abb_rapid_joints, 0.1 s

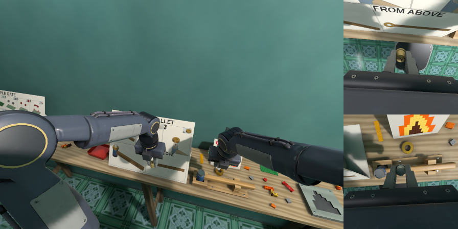R joints -37 27 -16 106 -25 44 38, 464 -87 131, 26 -1 -97, 0 -100 1, 19. L joints -16 14 -7 111 -20 61 21, 392 193 143, 0 -1 -100, 0 -100 1, 19. Torso joints 452. Base. Camera 57 22 680, 78 20 -60, 25 -97 0
T_ROB_R: MoveAbsJ [-36.9,26.5,-15.6,106.2,-25.4,44.4,38.0], vmax, fine, tool0;
T_ROB_R: g_MoveTo 18.6;
T_ROB_L: MoveAbsJ [-16.4,13.6,-6.6,111.0,-20.4,60.6,21.0], vmax, fine, tool0;
T_ROB_L: g_MoveTo 18.5;
Set_torso [451.9];
Set_base [0.0,0.0,0.0];

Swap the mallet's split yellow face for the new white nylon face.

T_ROB_R: MoveAbsJ [-40.7,30.9,-14.4,102.9,-24.7,45.4,42.7], vmax, fine, tool0;
T_ROB_R: g_MoveTo 0.0;
T_ROB_L: MoveAbsJ [-9.6,11.0,-9.9,110.1,-20.7,60.7,10.5], vmax, fine, tool0;
T_ROB_L: g_MoveTo 0.4;
Set_base [0.0,0.2,0.0];
